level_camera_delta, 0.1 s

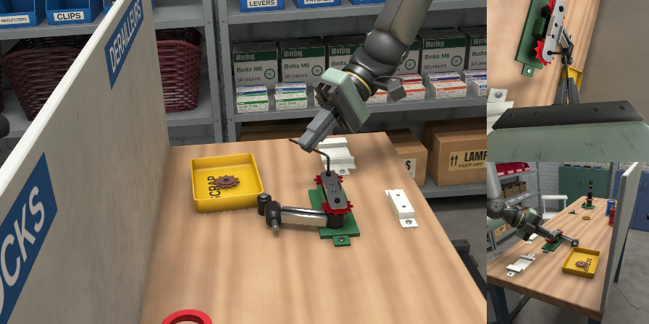R 82 443 923, -67 55 -50, -43 -84 -33, 3. Camera 529, -3 46 89, 100 6 0

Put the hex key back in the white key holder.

R498497499501495501497
